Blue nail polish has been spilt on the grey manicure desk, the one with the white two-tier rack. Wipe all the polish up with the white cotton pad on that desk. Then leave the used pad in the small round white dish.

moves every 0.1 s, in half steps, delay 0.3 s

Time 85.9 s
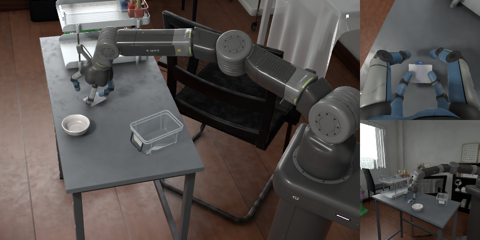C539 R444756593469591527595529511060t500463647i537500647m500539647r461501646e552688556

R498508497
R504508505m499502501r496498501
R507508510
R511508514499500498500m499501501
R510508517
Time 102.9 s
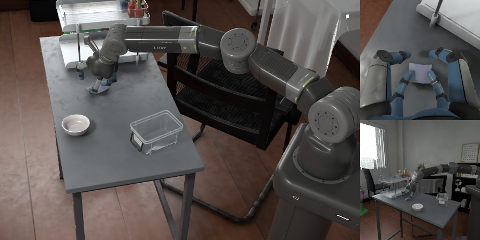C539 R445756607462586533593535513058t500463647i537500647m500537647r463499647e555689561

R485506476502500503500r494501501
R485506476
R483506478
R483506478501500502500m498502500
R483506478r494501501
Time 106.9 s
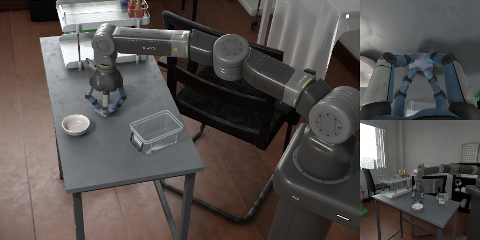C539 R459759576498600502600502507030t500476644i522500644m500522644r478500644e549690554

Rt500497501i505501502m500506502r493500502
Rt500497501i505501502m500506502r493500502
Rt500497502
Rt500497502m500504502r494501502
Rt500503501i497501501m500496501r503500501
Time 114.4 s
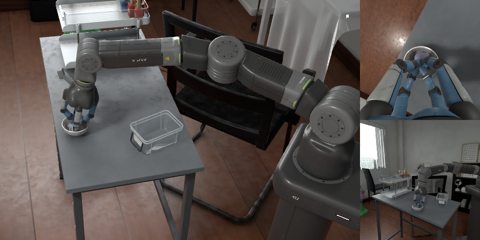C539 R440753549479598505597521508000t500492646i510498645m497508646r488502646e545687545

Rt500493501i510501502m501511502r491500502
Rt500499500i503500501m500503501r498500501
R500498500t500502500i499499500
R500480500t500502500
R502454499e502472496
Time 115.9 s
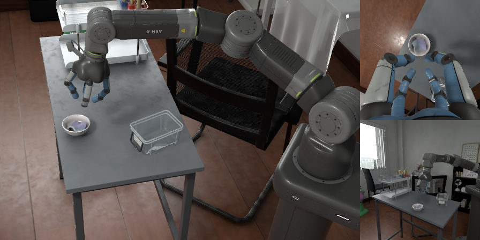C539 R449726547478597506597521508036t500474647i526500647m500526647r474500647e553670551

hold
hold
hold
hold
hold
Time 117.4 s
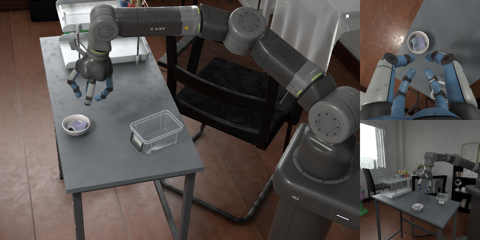C539 R451725547479598505597521508036t500474647i526500647m500526647r474500647e555668553

done
